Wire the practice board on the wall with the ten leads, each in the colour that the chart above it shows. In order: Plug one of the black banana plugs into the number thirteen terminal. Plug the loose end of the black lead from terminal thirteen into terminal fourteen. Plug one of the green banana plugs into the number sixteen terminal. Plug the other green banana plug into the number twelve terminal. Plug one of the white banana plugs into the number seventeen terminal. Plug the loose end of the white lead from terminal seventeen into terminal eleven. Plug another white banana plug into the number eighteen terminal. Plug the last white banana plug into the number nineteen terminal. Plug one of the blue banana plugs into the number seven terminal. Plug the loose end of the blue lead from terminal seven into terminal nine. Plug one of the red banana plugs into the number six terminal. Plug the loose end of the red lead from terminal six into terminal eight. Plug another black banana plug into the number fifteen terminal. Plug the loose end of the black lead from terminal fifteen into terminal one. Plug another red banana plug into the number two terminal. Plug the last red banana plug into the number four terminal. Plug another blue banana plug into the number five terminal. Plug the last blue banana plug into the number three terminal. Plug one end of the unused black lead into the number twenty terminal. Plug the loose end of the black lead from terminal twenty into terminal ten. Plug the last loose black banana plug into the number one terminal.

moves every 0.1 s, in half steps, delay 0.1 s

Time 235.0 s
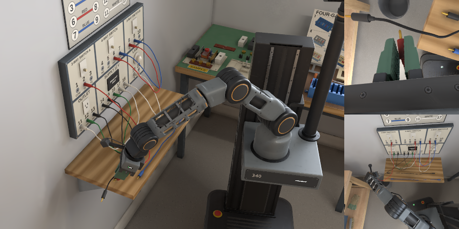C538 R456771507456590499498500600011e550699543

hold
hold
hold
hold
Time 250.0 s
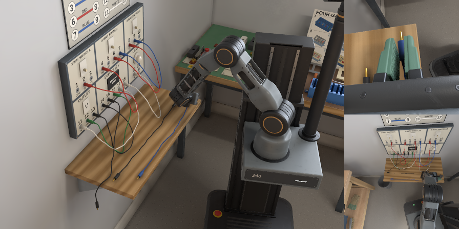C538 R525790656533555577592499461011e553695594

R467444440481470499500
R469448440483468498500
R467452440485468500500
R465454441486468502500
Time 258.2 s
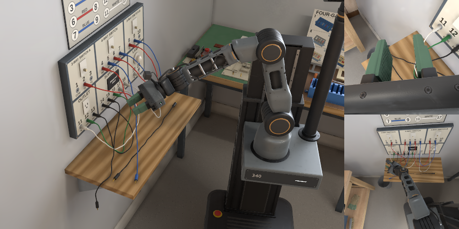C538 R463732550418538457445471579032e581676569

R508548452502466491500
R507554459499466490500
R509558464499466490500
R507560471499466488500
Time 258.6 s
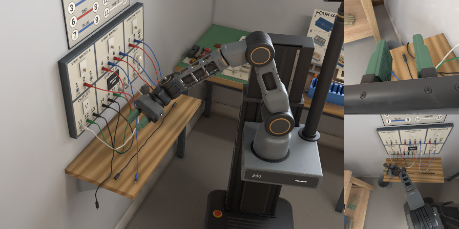C538 R465744540434543438425474561032e572679569

R506564478500468485500
R505568486500468484500
R504570491498468484500
R503570497498468484500
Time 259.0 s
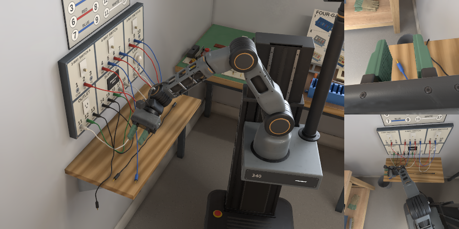C538 R466758535457549424410484541032e560686570

R504570499500470484500
R504568501500470485500
R504568501500470485500
R502574501499476488500
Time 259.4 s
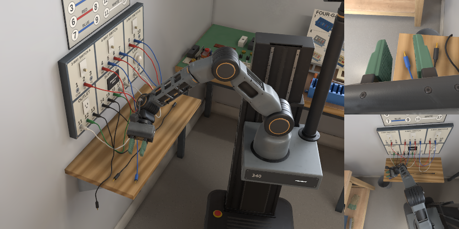C538 R467774535482553417402495518032e546697572

R500578500500484494500
R498568501
R498550501
R498528501500500500500
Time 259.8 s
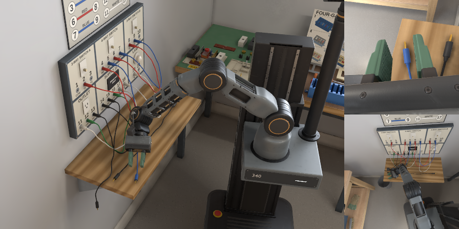C538 R467789535493553416400500508032e536708573

hold
hold
hold
hold
R502518499500498500500
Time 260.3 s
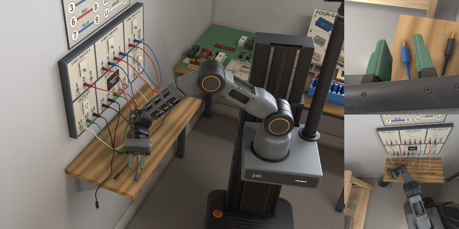C538 R466791535493553416400500508032e535711573

R501536498500496500500
R499538498
R500530500
R502520499
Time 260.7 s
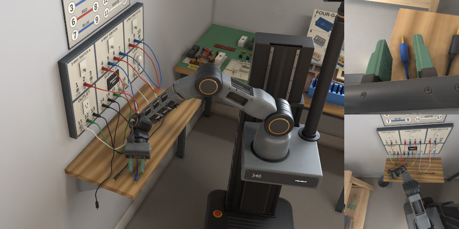C538 R467797535495553416400500506032e532715573

R500514500
R500508500
hold
hold
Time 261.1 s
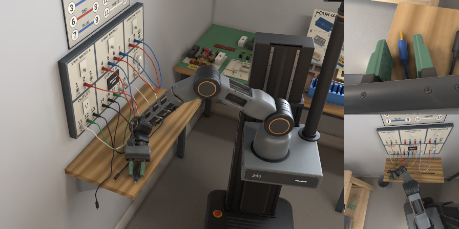C538 R467800535495553415400500506032e531717573

R500504500499500498468
hold
hold
hold
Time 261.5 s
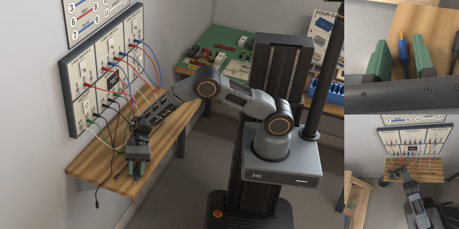C538 R467800535495553415400500506032e531717573

hold
hold
hold
hold
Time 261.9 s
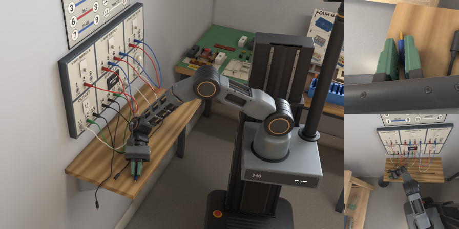C538 R466800535494553415400499506011e531717573

hold
hold
R504476499
R503448495502502499500
R499430482503512503500
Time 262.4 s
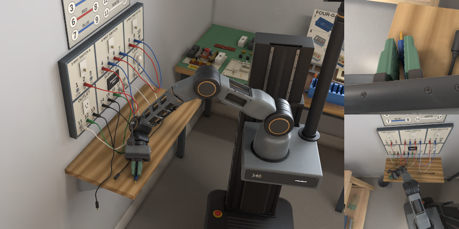C538 R467799535495553415400500506011e532716573

R497428468506522507500
R497428468507528511500
R499430480507532511500
R499434496506534509500
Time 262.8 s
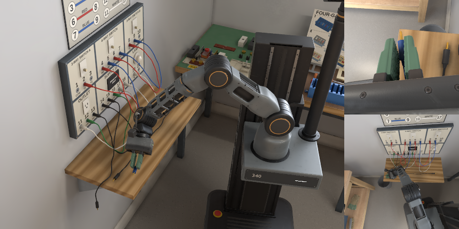C538 R466783529480555419402495521011e541701569

R499436511506534509500
R499440521505534509500
R499442527505534509500
R498444530505534509500
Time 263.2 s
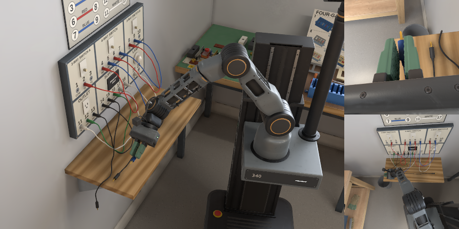C538 R466769531456556430412487545011e555689568

R498444530504534507500
R500442531504534507500
R501442533502536508500
R501442533502536508500
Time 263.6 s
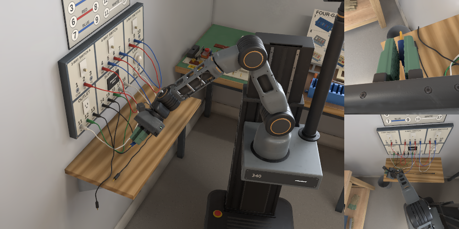C538 R466756538436555446427480566011e568681568

R501440533502534508500
R501438533500534508500
R499440535498536509500
R495440536498536507500
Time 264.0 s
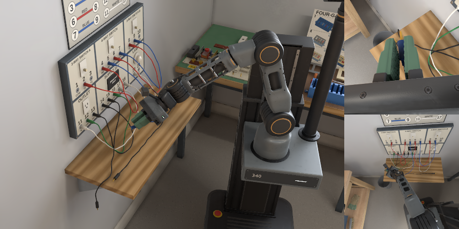C538 R467743545421551465449476582011e580677567

R493440537495534505500
R486442539495534505500
R478448541495536505500
R470454541493536504500
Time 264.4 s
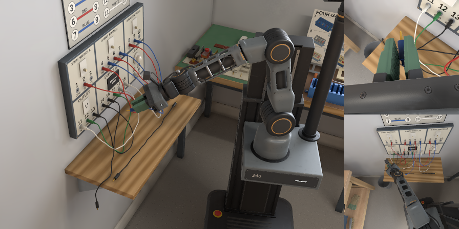C538 R465730554412546486474478594011e587675568

R466458542490534503500
R458466543490534501500
R453472542491534498500
R451478540489534497500
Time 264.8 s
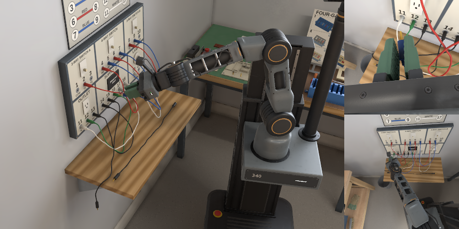C538 R458721563411544507500484599011e583676567

R451482540487534497500
R449490541487534497500
R449496541486532495500
R449504541488530495500
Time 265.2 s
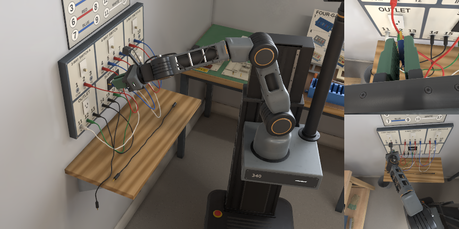C538 R447717572416548525525493597011e572679566

R450512538489526497500
R453516531493514498500
R460514527
R478508516
